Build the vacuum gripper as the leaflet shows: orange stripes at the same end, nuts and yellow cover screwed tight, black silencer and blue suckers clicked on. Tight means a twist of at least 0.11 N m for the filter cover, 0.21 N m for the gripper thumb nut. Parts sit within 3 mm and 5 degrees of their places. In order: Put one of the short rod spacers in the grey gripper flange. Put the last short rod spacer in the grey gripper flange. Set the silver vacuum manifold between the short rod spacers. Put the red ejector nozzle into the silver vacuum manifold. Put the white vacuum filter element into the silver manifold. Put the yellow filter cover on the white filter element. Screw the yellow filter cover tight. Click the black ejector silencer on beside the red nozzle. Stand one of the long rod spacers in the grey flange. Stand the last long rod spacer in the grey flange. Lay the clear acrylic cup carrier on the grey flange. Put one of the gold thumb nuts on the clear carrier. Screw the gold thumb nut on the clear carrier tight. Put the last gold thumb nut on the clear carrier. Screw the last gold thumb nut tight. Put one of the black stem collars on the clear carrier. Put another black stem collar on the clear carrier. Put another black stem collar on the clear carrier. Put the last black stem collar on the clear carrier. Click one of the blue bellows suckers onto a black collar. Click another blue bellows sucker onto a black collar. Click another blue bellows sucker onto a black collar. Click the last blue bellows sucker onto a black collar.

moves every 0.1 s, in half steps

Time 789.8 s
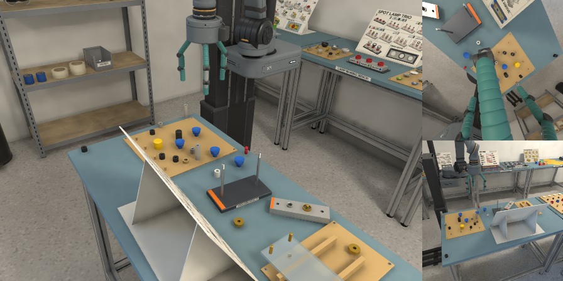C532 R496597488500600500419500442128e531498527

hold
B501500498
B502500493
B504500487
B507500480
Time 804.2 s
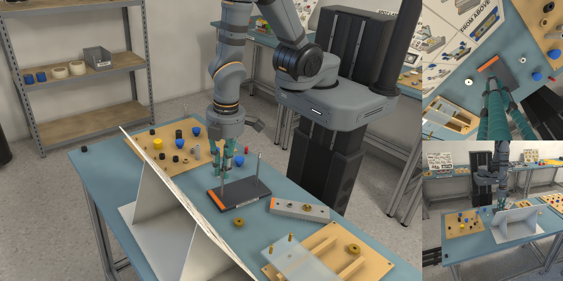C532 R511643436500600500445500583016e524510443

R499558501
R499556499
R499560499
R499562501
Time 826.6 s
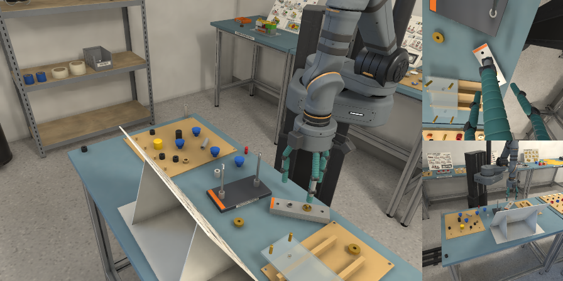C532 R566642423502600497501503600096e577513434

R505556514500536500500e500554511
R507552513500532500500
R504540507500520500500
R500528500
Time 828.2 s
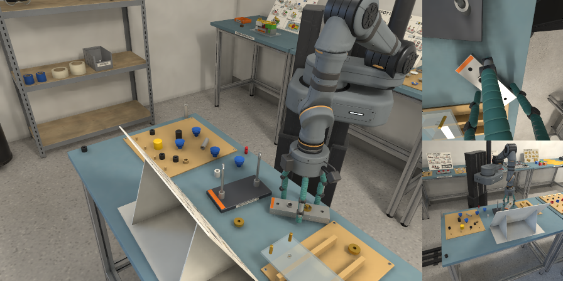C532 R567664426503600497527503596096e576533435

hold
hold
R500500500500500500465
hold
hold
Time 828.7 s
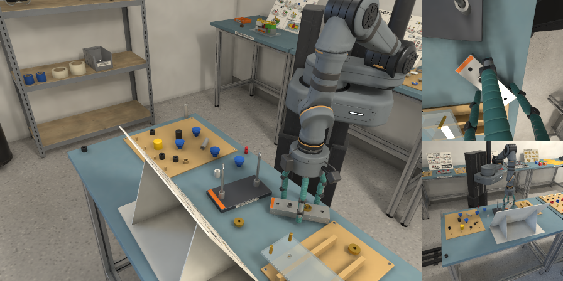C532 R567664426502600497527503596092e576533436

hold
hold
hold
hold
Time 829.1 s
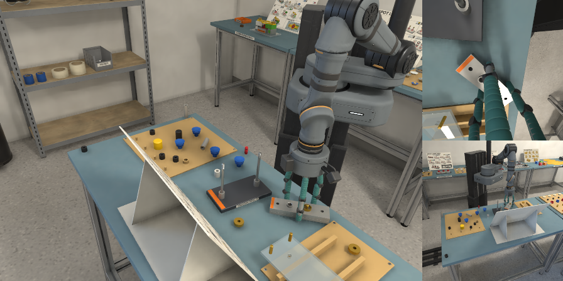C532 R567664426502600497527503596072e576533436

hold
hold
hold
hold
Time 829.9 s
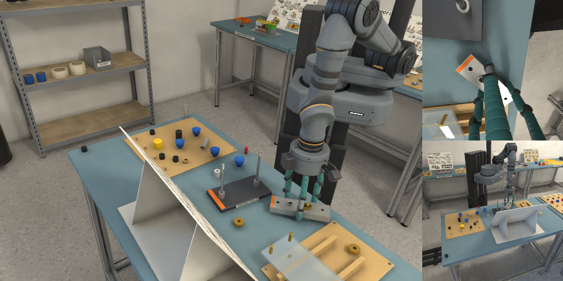C532 R567662426502600497527503596071e576530435

R497432500
R493428504500496500500
R484434507500492500500
R469444514500484500500e495452518
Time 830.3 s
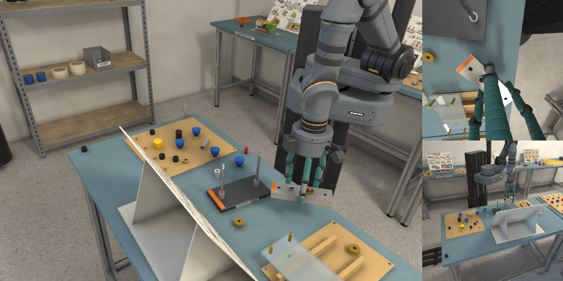C532 R565648427501600496524503597071e576516436

R456450520500476500500e499468531
R441452529501470501500e508478540
R429450532503466503500e499484534
R424448534503464503500
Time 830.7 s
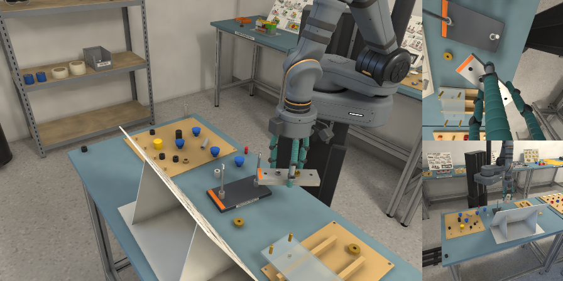C532 R554637432502600498502502600071e577510444

R420446532501464504500
R420448532501464504500
R423448532503464503500
R429452532501466501500
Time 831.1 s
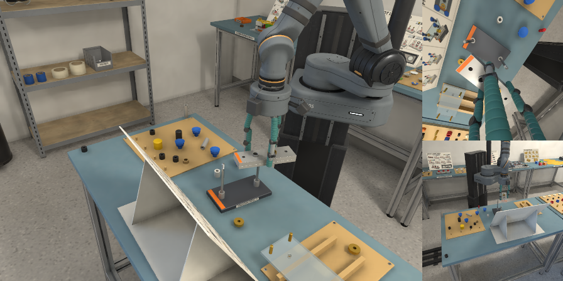C532 R539627439501600499478501597071e574506448

R436458528500468503500
R447472523500476503500
R461490518501482501500
R476516509501490501500
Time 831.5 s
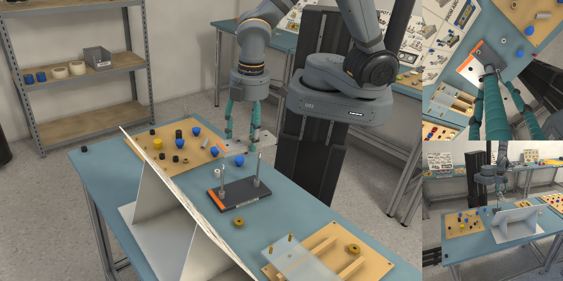C532 R525620445501600500456500590071e569506450

R486536505
R494536503
R500524500
R501510499
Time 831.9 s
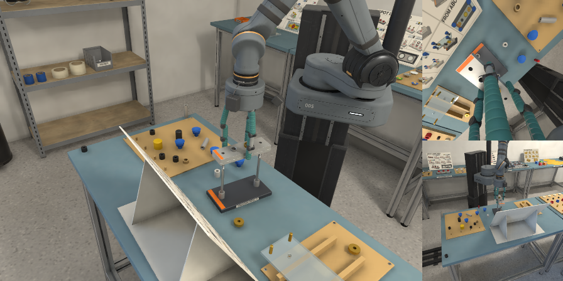C532 R523627446500600500455500589071e563510449

R500502500
hold
hold
hold
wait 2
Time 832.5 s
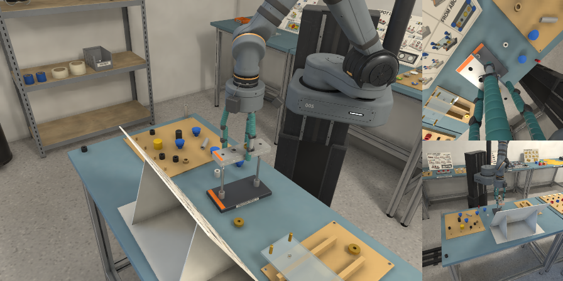C532 R523628446500600500455500589071e563510449

R503502500
R503508500500498500500
R503512500
R503512500
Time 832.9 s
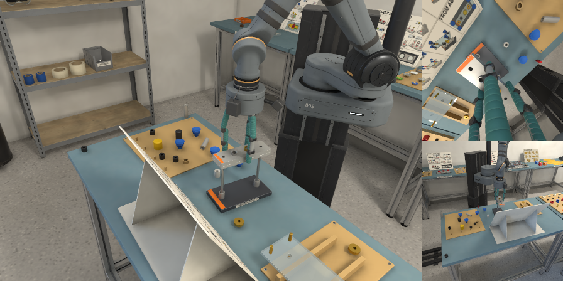C532 R524630446500600500454500589071e562511449

R503512500
R501510501
R500504500
hold
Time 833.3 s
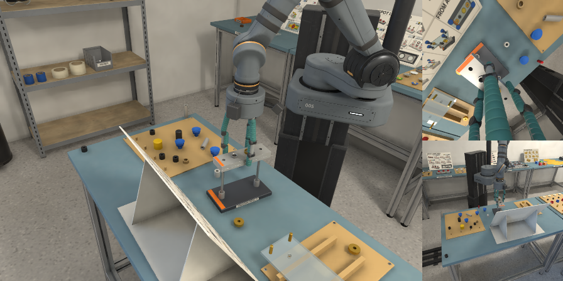C532 R524632446500600500454500589071e561512449

R500498500
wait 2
R500504500
R500514500
R500532500
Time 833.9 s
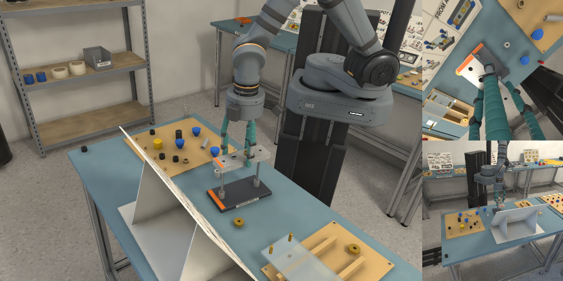C532 R524634446500600500454500589071e559513449

R500548500
R501562501
R500568500
R500564500
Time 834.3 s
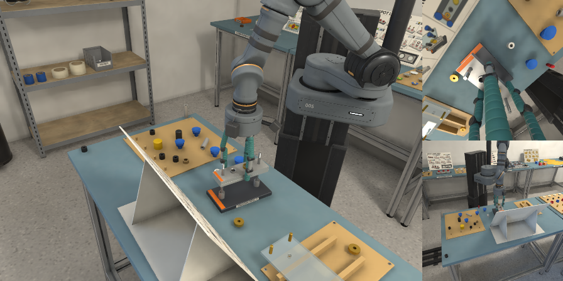C532 R524647446500600500454500589071e551521448

R500552500
R500534500
R500518500
R501506501
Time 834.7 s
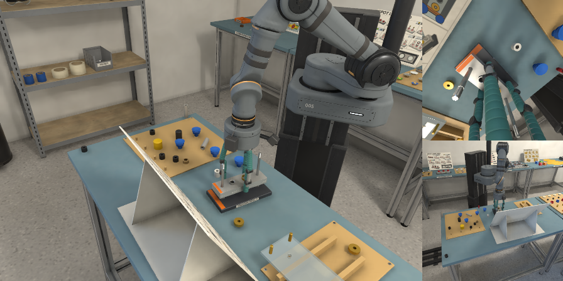C532 R524656446500600500454500589071e546528447

R501500501
hold
hold
R500502500500500500517
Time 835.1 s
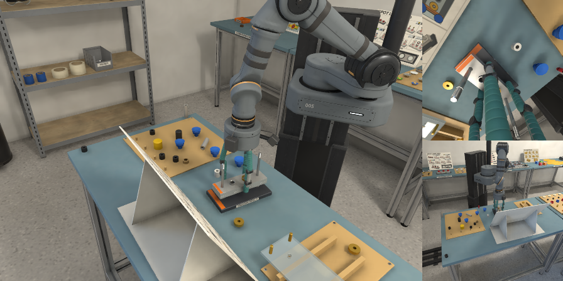C532 R524656446500600500454500589071e546528447

hold
hold
hold
hold
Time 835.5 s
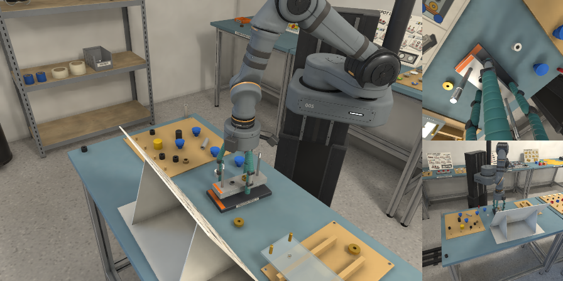C532 R524657446500600500454500589088e546528447

hold
R500494500
R500484500
R500468500
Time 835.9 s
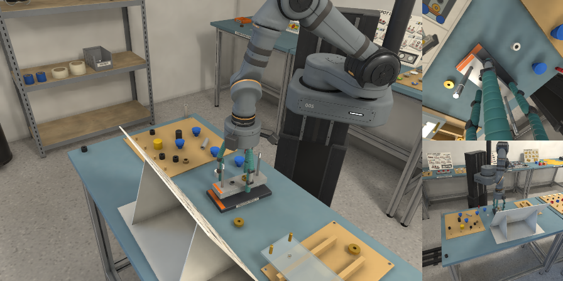C532 R524654446500600500454500589088e547527448

R500450500
R501442504500502500500
R504448513500504500500
R507464524500510500460
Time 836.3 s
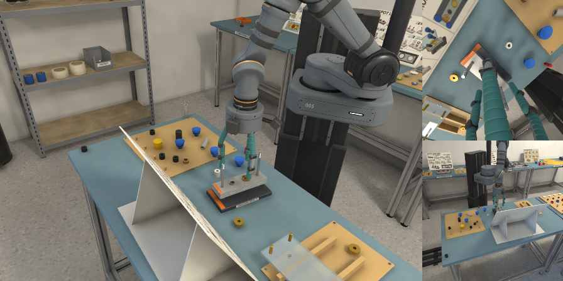C532 R524644447499600500455500589088e553518449

R509482538499518499460
R510498554500526497460
R514508570501532499460
R514512578500536500460
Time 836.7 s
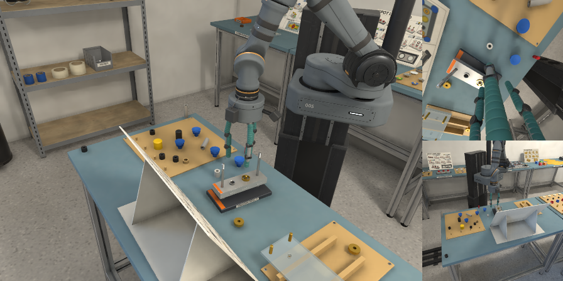C532 R527643460500600500476500597062e554516456

R517512581500538500460e500504552
R517512581501536499500e496506551
R518512580501536499500e486500552
R517512578503536500500e476500553
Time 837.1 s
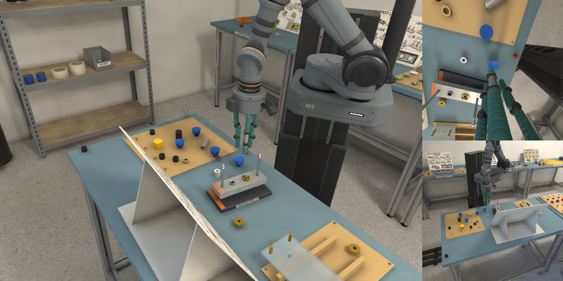C532 R531645478500600499504501600027e553517468

R515514577503534500500e482502553
R515512574501534499500e483506555
R516512571501532499500e483506555
R513516563501530499500e488514551
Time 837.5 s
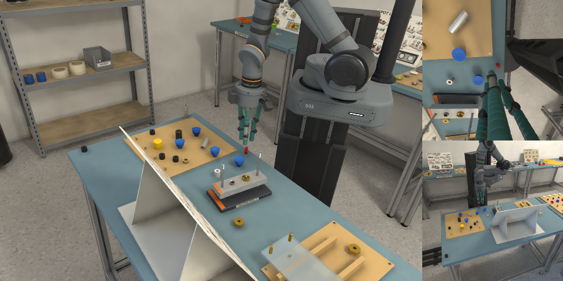C532 R534648492500600500526500597026e549518481

R509524550500526500500e488518548
R506528533500518500500e482518539
R504526516
R503518503
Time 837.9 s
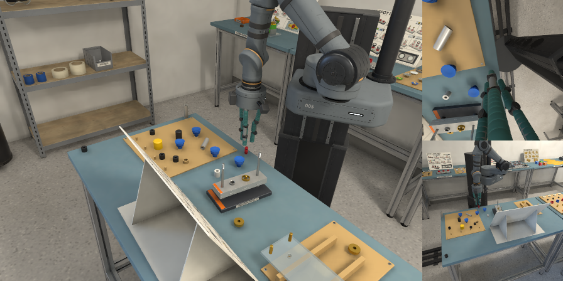C532 R536654499500600499539501592026e546522489

R500508500
hold
hold
hold
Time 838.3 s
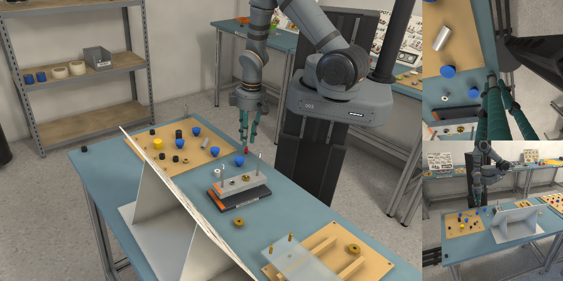C532 R536654499500600499539500592026e545523490

hold
R503506497
R503512497
R503522497
R502530496
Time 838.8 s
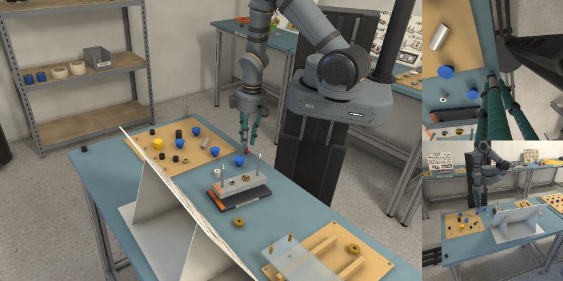C532 R536657499500600499539500592026e544525491

R501526499
R501516501501500501500
R500508500
Re474498516
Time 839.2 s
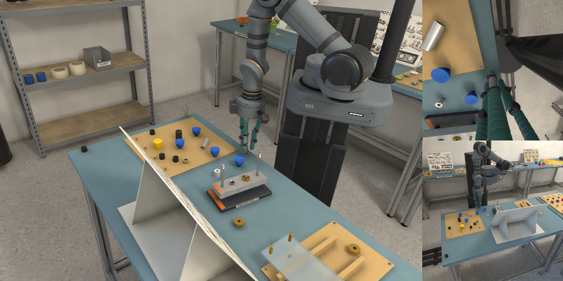C532 R536661499500600500539500592026e544529491

Re471496519
R500500500500500500480e473494521
Re468494522
Re466494525
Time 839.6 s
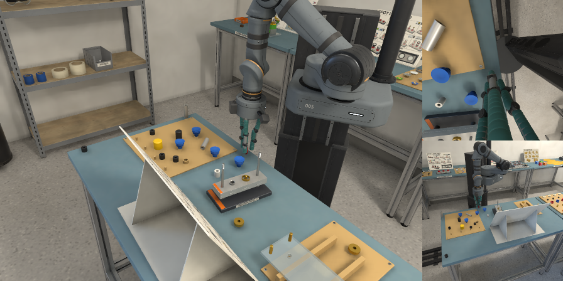C532 R536661498500600500539500592021e544529491

Re466494525
Re466494525
Re466496525
Re466496525
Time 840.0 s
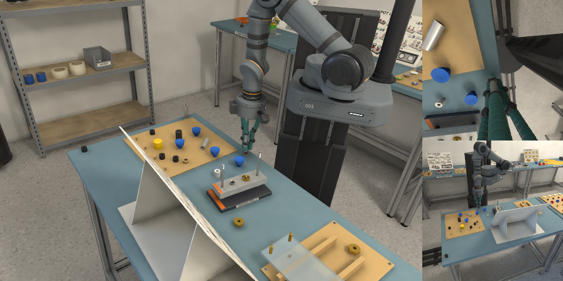C532 R536661498500600500539500592011e544529491

Re466496525
Re466496525
Re466496525
Re466496525
Re466496525
Re466496525
Re484498510
Re484498510
R500498500
R500490500
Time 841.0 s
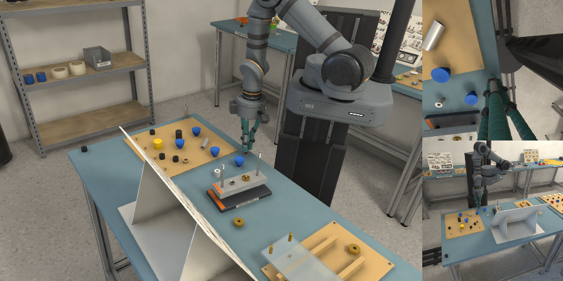C532 R536661498500600500539500592010e544529491

R500480500
R499468496
R496460490
R493458479
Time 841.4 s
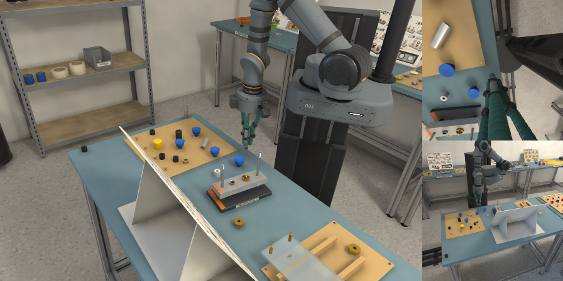C532 R536654497499600500538500592010e545523488

R491462467
R488470456
R484476446
R481482437
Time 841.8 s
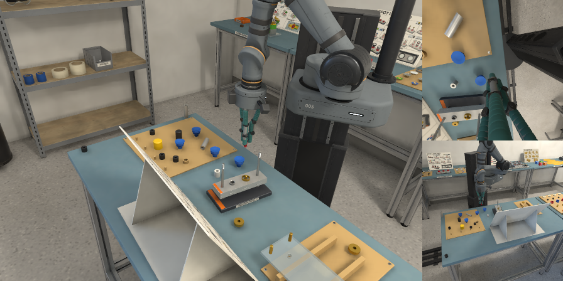C532 R533647488500600501539500592011e546517479

R479484432
R480486427
R479486423e470482448
R476486420e488490445
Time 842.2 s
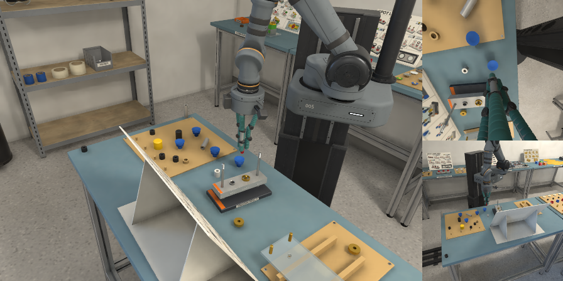C532 R529644475500600501538499592011e544513466

R472488419e520498440
R479484412
R478484410
R473488415
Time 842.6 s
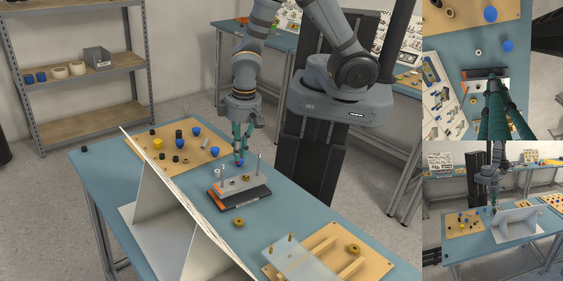C532 R523641454500600501539499592010e547513452

R475496425
R483504442497500500500
R489512460
R493516479
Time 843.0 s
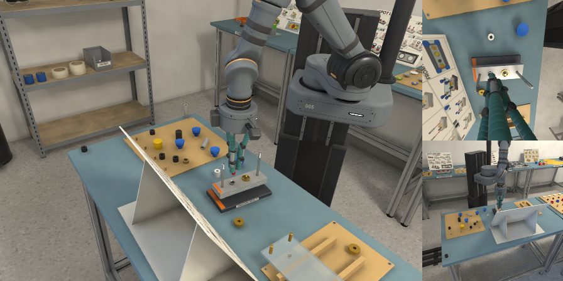C532 R519641442500600501538499592011e546515444

R496518493
R499512499
hold
hold
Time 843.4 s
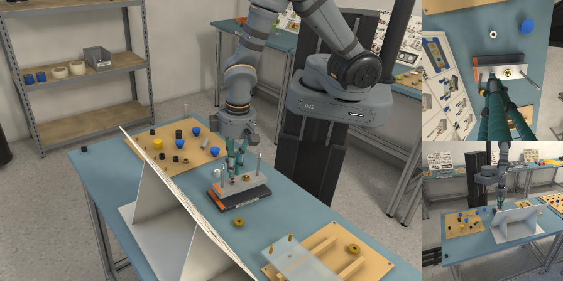C532 R519644440500600500539500592010e544517444

hold
hold
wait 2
R499508501
R499516501
